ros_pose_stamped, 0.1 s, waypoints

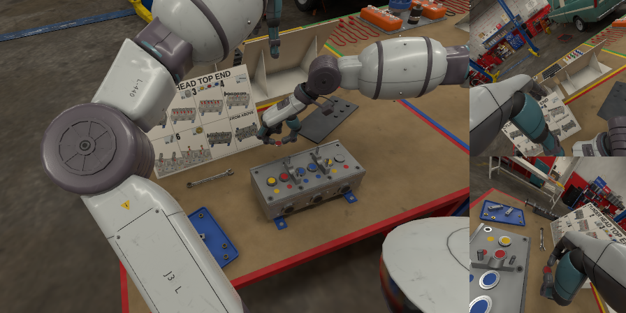R 726 -29 133, 0 0 -100, 38 93 0, 7, tips 24 37 133, 26 75 135, 9 55 81. L 806 -16 437, 0 0 -100, -100 0 0, 119, tips 22 14 152, 30 -130 154, 6 -130 154. Base. Camera 169 248 752, 66 -16 -73, -32 -94 -9
right_pose: {position: {x: 0.7261, y: -0.0288, z: 0.1325}, orientation: {x: -0.191, y: -0.982, z: 0.002, w: 0.002}}
right_gripper: {position: 0.0074}
right_thumb: {thumb_x: 0.0239, thumb_y: 0.0372, thumb_z: 0.1335}
right_index: {index_x: 0.0265, index_y: 0.0753, index_z: 0.1354}
right_middle: {middle_x: 0.0086, middle_y: 0.0548, middle_z: 0.0814}
left_pose: {position: {x: 0.8056, y: -0.0162, z: 0.4368}, orientation: {x: 0.707, y: -0.707, z: 0.000, w: 0.001}}
left_gripper: {position: 0.1190}
left_thumb: {thumb_x: 0.0215, thumb_y: 0.0136, thumb_z: 0.1519}
left_index: {index_x: 0.0299, index_y: -0.1296, index_z: 0.1536}
left_middle: {middle_x: 0.0058, middle_y: -0.1302, middle_z: 0.1545}
base: {forward: 0.0000, left: 0.0000, turn_left: 0.000}

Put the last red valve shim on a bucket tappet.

right_pose: {position: {x: 0.6995, y: -0.0726, z: 0.1756}, orientation: {x: -0.309, y: -0.951, z: 0.004, w: 0.002}}
right_gripper: {position: 0.0000}
right_thumb: {thumb_x: 0.0249, thumb_y: 0.0405, thumb_z: 0.1320}
right_index: {index_x: 0.0275, index_y: 0.0723, index_z: 0.1344}
right_middle: {middle_x: 0.0086, middle_y: 0.0548, middle_z: 0.0813}
left_pose: {position: {x: 0.8044, y: -0.0164, z: 0.4378}, orientation: {x: 0.707, y: -0.707, z: 0.000, w: 0.000}}
base: {forward: 0.0000, left: 0.0003, turn_left: 0.000}
